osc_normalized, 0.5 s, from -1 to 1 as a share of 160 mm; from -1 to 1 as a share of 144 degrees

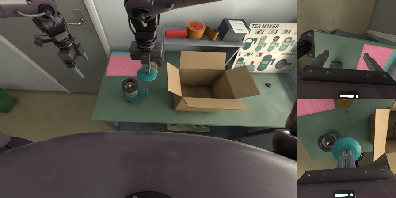R 449 23 1067, 0 -1 -100, -8 -100 1, 4. L 498 346 1022, 0 0 -100, 100 9 0, 102. Base. Camera 119 5 1431, 46 2 -89, 4 -100 0

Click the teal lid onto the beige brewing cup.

[-0.105, 0.528, -0.356, 0.000, -0.001, 0.058, 1.00, 0.000, 0.000, 0.000, 0.000, 0.000, 0.000, -0.85, 0.000, 0.000, 0.000]
